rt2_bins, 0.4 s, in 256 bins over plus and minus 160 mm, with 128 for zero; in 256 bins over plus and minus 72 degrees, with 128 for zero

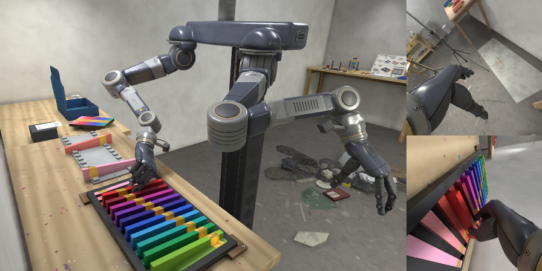R 463 77 902, 71 5 -71, -1 100 5, 2, tips 15 35 124, 16 59 125, 6 44 62, -10 43 56, -22 42 51. L 91 571 999, 4 -4 -100, -4 -100 4, 96, tips 15 12 123, 21 -106 124, 4 -106 125, -13 -107 122, -28 -104 102. Base. Camera 730 743 1371, -59 -71 -38, -78 62 3

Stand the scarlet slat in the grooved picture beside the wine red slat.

0 128 128 125 128 128 128 255 128 128 128 128 128 128 128 128 128 128 128 128 128 128 128 128 128 128 128 128 128 0 128 128 128 128 128 128 128 128 128 128 128 128 128 128 128 128 128 128
